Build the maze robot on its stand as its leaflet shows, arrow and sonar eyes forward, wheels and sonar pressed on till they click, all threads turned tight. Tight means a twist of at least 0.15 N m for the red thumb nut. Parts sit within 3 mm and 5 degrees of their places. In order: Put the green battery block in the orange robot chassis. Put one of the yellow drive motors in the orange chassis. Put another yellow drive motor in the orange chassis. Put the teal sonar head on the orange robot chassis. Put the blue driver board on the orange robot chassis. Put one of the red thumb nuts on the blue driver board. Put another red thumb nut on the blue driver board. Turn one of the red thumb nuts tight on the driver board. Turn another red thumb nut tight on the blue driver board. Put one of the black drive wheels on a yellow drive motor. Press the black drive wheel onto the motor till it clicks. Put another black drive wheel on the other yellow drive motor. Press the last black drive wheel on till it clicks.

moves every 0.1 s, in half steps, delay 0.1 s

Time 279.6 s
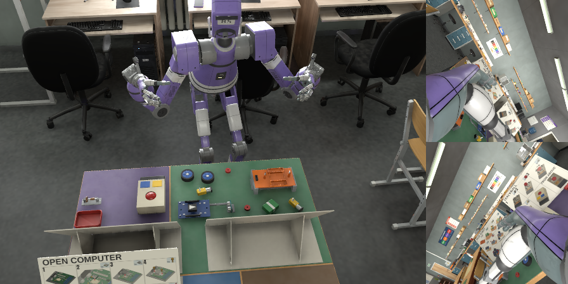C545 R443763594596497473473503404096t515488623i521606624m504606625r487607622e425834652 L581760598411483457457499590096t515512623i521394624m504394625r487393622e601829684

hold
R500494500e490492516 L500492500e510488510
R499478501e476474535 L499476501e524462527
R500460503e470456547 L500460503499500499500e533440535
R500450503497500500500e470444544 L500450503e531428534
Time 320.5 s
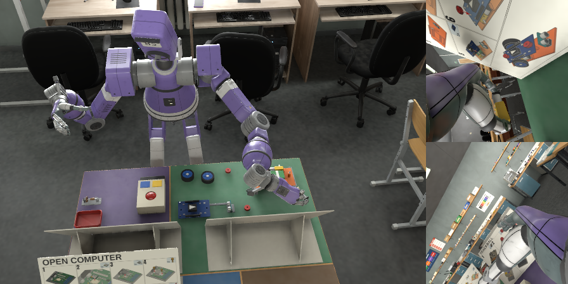C545 R370752537591497458458502409096t515488623i521606624m504606625r487607622e357819613 L584816496564559549439500579039t515490625i515418626m506455563r489457556e545788566

B508532500
B508534501
B508536501
B508537501
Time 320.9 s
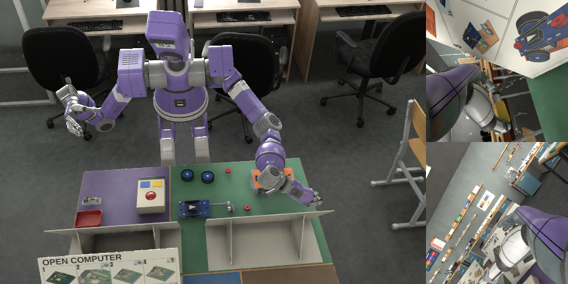C545 R384752535591497458458502409096t515488623i521606624m504606625r487607622e371819610 L598817494564559550439500579039t515490625i515418626m506455563r489457556e559788564

B509540501
B509540501
B510541501
B510541500
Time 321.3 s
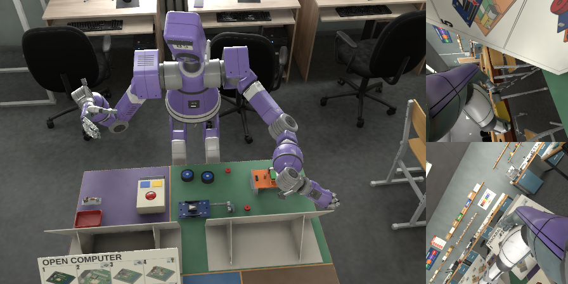C545 R400752532591497458458502409096t515488623i521606624m504606625r487607622e388819608 L614816493564559550438500579039t515490625i515418626m506455563r489457556e576788562

B510541500
B509541501
B509541501
B509540501
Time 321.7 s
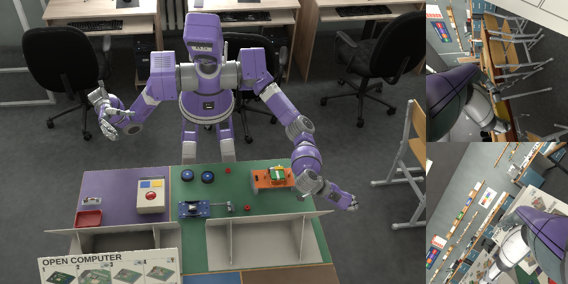C545 R418752530591497458458502409096t515488623i521606624m504606625r487607622e405819605 L632816490564559550438500579039t515490625i515418626m506455563r489457556e593788560

B510540501
B509538501
B508537501
B508535500
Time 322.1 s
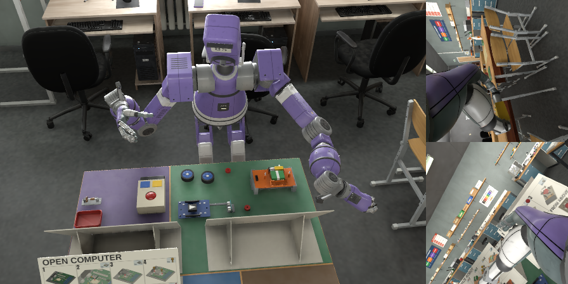C545 R435752527591497458459502409096t515488623i521606624m504606625r487607622e421819603 L649816488564559550438500579039t515490625i515418626m506455563r489457556e610788558

B508532500
B507530501
B506528501
B506525501
